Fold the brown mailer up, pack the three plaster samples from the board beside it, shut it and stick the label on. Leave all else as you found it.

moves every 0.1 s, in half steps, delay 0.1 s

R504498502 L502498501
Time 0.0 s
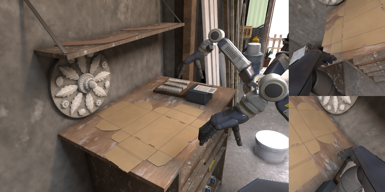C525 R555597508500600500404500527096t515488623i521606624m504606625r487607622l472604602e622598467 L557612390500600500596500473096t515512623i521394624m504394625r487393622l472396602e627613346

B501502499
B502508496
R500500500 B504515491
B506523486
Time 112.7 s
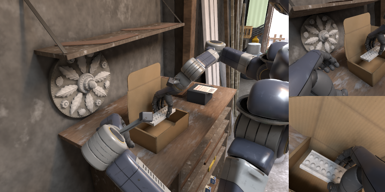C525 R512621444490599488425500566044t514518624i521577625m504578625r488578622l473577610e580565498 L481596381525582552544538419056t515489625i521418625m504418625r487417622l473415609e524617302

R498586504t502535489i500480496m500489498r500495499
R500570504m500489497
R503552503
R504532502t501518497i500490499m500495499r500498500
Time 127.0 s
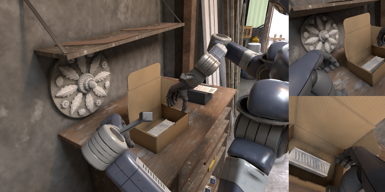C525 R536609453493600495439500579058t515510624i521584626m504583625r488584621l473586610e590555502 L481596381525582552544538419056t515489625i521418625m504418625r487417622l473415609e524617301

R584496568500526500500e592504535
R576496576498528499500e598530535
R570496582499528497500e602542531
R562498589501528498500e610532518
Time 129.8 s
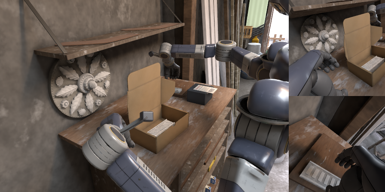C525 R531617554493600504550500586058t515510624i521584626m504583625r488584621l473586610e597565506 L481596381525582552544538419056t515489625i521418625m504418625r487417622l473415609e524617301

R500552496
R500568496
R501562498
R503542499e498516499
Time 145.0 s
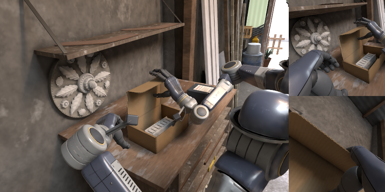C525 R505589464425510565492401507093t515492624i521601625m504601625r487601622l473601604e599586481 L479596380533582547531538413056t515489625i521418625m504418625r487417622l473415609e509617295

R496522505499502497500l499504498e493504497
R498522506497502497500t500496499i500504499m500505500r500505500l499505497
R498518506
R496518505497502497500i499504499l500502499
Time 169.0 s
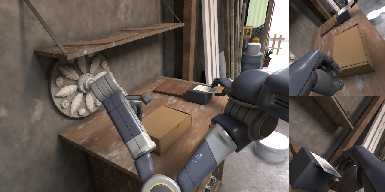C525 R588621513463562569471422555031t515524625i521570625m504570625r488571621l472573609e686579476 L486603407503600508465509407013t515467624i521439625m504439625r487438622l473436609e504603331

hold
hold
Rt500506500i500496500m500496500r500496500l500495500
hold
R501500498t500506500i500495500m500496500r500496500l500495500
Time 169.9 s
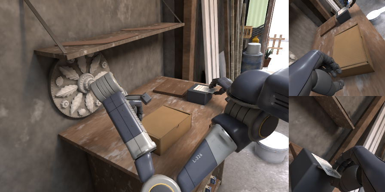C525 R587621513463562569471422555013t515533625i521561625m504562625r488563621l472563609e685579476 L486603407503600508465509407013t515467624i521439625m504439625r487438622l473436609e504603331

Rt500505500i500495500m500495500r500496500l500495500
Rt500505500i500495500m500495500r500496500l500495500
Rt500505500i500495500m500495500r500496500l500495500
Rt500506500i500500499m500500499r500496500l501495500
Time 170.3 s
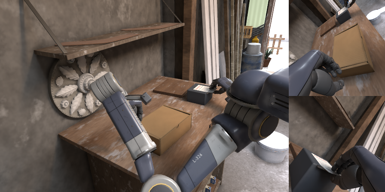C525 R587620513463562569471421555004t515537625i521556626m504558626r488558621l472557609e685579476 L486603407503600508465509407013t515467624i521439625m504439625r487438622l473436609e504603331

Rt501506498i500496499m500498499r500493500
Rt502513495i499492497m500495498r500498499
Rt503520491i499488496m500493497r500496498l500499500
Rt503521491i499489495r501495498
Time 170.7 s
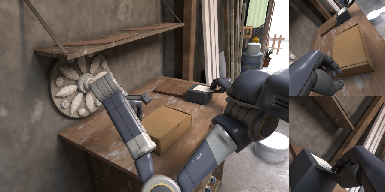C525 R587620513463561570471421554000t515542624i521555625m504558626r487557622l473553609e685579476 L486603407503600508465509407013t515467624i521439625m504439625r487438622l473436609e504603331

Rt502517492i499488495m501492496r501496498l500499500
R505492498t502517493r501495498
R511472494i499489496
R515450491499500502500m500494498r500496499e517464496
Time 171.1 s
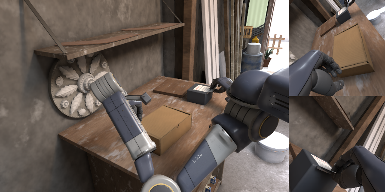C525 R588617513463562569470421554000t515544623i520554625m505554624r488555621l473552609e687577476 L486603407503600508465509407013t515467624i521439625m504439625r487438622l473436609e504603331

R515438489e518456494 Le499500502
R514426487t502515494i500488495m500496499r500500501e521448492
R513410484e521440487
R503414477501494498500e522438485
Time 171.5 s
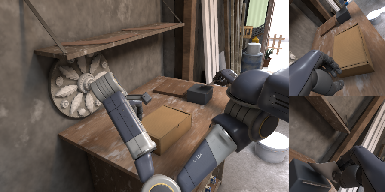C525 R591601510463562569471421554000t515544623i521554625m504555625r488553621l473552609e691565474 L486603407503600508465509407013t515467624i521439625m504439625r487438622l473436609e504603331

R484438467504484495500r500499499e509448489
R464462461507474494500e501466494
R449482457507468494500e491480501
R441492455507466494500e482488506
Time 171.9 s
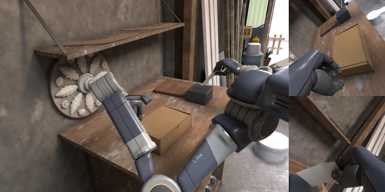C525 R585592503455561565460421547000t515544623i521554625m504555625r488553620l473552609e691556472 L486603407503600508465509407013t515467624i521439625m504439625r487438622l473436609e504603331

R439496454508464492500e480492507
R437496454508464492500e473492508
R438496452508466492500
R438498452506466492500
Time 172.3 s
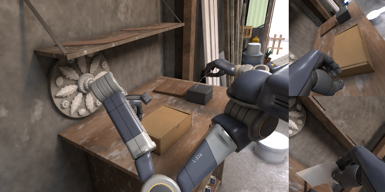C525 R568591492442561553444422527000t515544623i521554625m504555625r488553620l473552609e685554474 L486603407503600508465509407013t515467624i521439625m504439625r487438622l473436609e504603331

R437496454506464492500e470498509
R439496454508464492500e464498508
R439494454507464494500e461504510
R438496452507464494500t502514494m500495497e459508511
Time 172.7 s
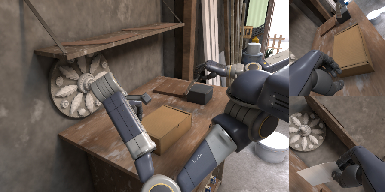C525 R554591482434563541435425509000t515544623i521554625m504555625r488553620l473552609e677554476 L486603407503600508465509407013t515467624i521439625m504439625r487438622l473436609e504603331

R439498450508466492500
R441498449507466494500
R444500448504464495500
R446502449501464498500
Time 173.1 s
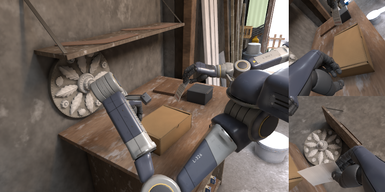C525 R538591469428565523431429484000t515544623i521554625m504555624r488552620l473552609e668558479 L486603407503600508465509407013t515467624i521439625m504439625r487438622l473436609e504603331

R449504446500464500500
R450506444502464501500
R451506442502464501500
R452508440499464502500
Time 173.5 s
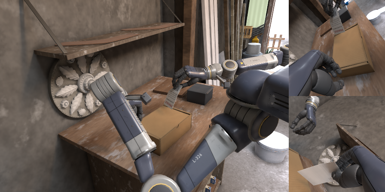C525 R527592458424565506437430468000t515544623i521554625m504555624r488552620l473552609e656574480 L486603407503600508465509407013t515467624i521439625m504439625r487438622l473436609e504603331

R452508440499462502500
R449508441500462500500e421562477
R449508441500464500500
R464508452500472500500
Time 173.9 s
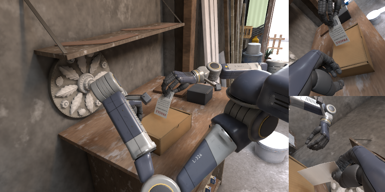C525 R515594445426565484449430451000t515544623i521554625m504555624r488552620l473552609e639587476 L486603407503600508465509407013t515467624i521439625m504439625r487438622l473436609e504604331

R486502477
Rt502513495i499487495
hold
R504498500
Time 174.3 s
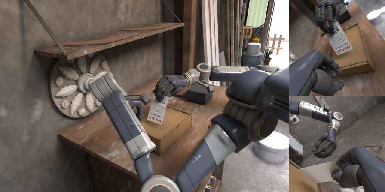C525 R512595440428565477453429447000t515543623i522553625m504555624r488552620l473552609e636588474 L486603407503600508465509407013t515467624i521439625m504439625r487438622l473436609e504603331

hold
R503502499 L502500501
R503518499499500502500 L509500510497506501500
R506534502497500503500 L513502521497510501500
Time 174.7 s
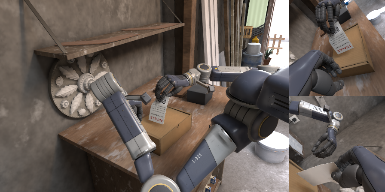C525 R511597440427565477453429447000t515543623i522553625m504555624r488552620l473552609e636590474 L487603408503600508463508407013t515467624i521439625m504439625r487438622l473436609e503603332

R512536512497500503500 L515502526497512501500
R519532521496500505500 L515504526497512503500
R521530522496500505500t502515494 L514504523497512503500
R522532520494500504500t502516493i498488494m500494498l500499500 L514502523497512501500
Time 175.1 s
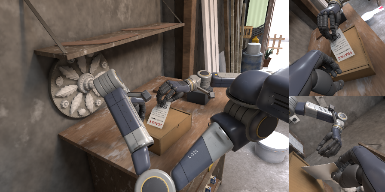C525 R514604443426562475455426449000t515543624i522552625m504555624r488552620l473552609e639599472 L489604413502600505456506410013t515467624i521439625m504439625r487438622l473436609e501602336

R519534517494500504500 L514502523497514501500
R517538516496500505500 L515504526497514503500
R514540513496500505500 L515504526497512503500e487482516
R511538509496500505500 L517506527497510501500e488476508
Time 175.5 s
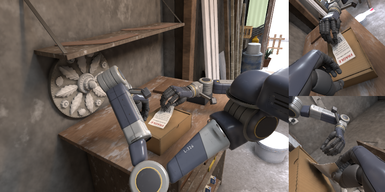C525 R518613448423558473458423453000t515543623i522552625m503554625r488552620l473551609e643607469 L492605420501600502446502416013t515467624i521439625m504439625r487438622l473436609e498599341

R507522503497500503500 L530518541500506500500e491488516
L545532558e495506528
L545538558
L539540547
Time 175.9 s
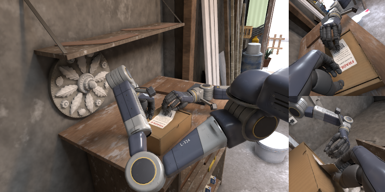C525 R518616448423557472459421454000t515543623i522552625m503554625r488553620l473551609e643610468 L500612431501600501444502417013t515467624i521439625m504439625r487438622l473436609e497600346

L525538528
Rt501512495i498491496m501497498 L513534510
R503498499t500504499i499497499m500499500 L504520500
R502496501t500499500i500501500m500501500r500501500l500501500
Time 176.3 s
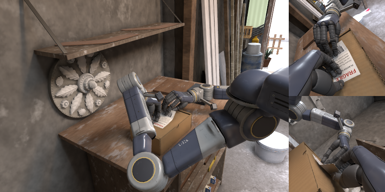C525 R519616448423557472459421454000t515542624i521553625m504554624r488553620l473551609e643610468 L503617434501600502444502417013t514467624i521440625m504439625r487438622l473436609e498603348

R501494503t500498500i501502500m500502500r500503500l500503500 Li500499500
R501494503t500497500i501503500m500503500r500504500l500504500 L500514500498502499500
R501494503t500496500i501504500m500505500r500505500l500505500 Lt501500501
R501494503t500485500i500512500m500512500r500512501l499513500 Lt501500501i500499501
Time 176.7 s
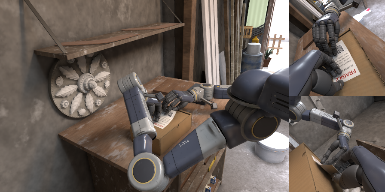C525 R519615448423557472459421454001t515540624i522555625m504557625r488556620l473555609e643609468 L503617435501600502443502418013t515467624i521440625m504439625r487438622l473436609e497603348

R501494503t500483500i499511500l500514500
R504492502t500484500m500507501 L503514499
R503494503t499489500i499504501l500505500
Rr500501500l500502500 Lt501500500i500501499
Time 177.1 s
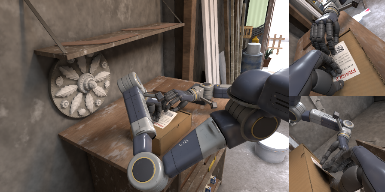C525 R518614448423557471459421454026t516526623i521567625m504568625r488568621l472569609e643609468 L503617435501600502443502418014t515468625i521438626m504439625r487438622l473436609e497603348

Ri500501500
Rt498493501
R506500507t497493501 Lt502500500
R513498514t497494501
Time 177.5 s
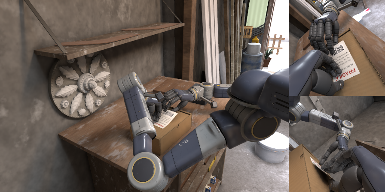C525 R519613448423557471459421454029t516524624i521568625m504568626r488568621l472570609e643609469 L503617435501600502443502418013t515467624i521439625m504438625r487438622l473436609e497603348

R521494526t497494501
R527492533t497495501 Lt501502501
R526490535 Li500501500
R518492519t498498501 Li500503500m500501501
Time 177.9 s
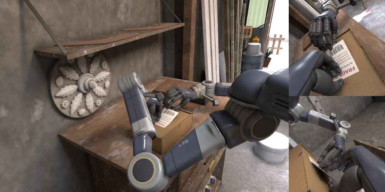C525 R524612455422557472459421454033t513520625i521568625m504568626r488568621l472570609e647608470 L504617435501600502443503418012t516465624i521438625m504439625r487438622l473436609e498603349

Rt501504500 Lt500504501
Rt502506500
Li500502500
Lt500505502
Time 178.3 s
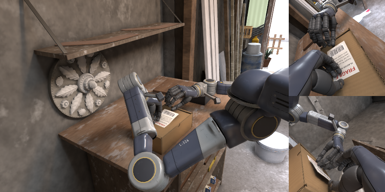C525 R524612454423557472459421454028t515525625i521568625m504568626r488568621l472570609e647608470 L504617435501600503443503418012t516466624i521438626m504440625r487438622l473436609e498604348

Lt499505502m500499501
Li500502499
R498502499 Lt499506501i500502499
Lt499507501i500499500
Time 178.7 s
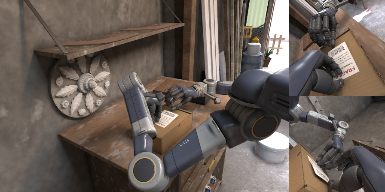C525 R524612454423557472459421454028t515525625i521568625m504568626r488568621l472570609e647608470 L504617435501600503443503418010t516465624i521441625m504439626r487438622l473436609e498603348

Lt499508501m501500500
hold
Lt498508501
R508498506499502493500t500498500i500502500m500502500r500502500l500502500 Lt498509502
R527496518495508481500 Lm500499501
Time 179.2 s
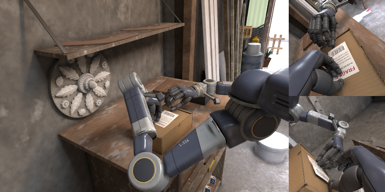C525 R524612455424558472457422455028t515525625i521568625m504569626r488569621l472570609e648607471 L504617435501600503443503418011t516465624i521439625m505439625r487438622l473436609e498603348

R540494528492512473500l500502500 Lt498510502m499499501
R541494531493512471500 Lt497510502
R539496530493512471500 Lt497511502
R539496530491512470500 Lm500498501
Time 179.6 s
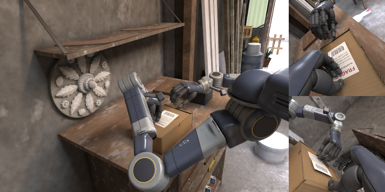C525 R535612462437573475435432465031t515523625i521570625m504570626r488570621l472572609e658595477 L504617435501600502443503418011t515465624i521439625m504440625r487438622l473436609e498603348

R530514521492508477500
R509546504498504488500 Lt497512502i500499500
R495558491
R488546486500500500500 Lt497513502
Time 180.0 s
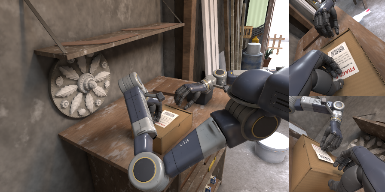C525 R537621463442578475429437469031t515523625i521570625m504570626r488570621l472572609e660593478 L504617435501600502443503418011t515466624i521439625m504440625r487438622l473436609e498603348

R491526490 L504514502
R496514494 L518514519i500499501
L530514532t498511502m500498501e494500524
Rm501498501 L532516537t500503501e494500524
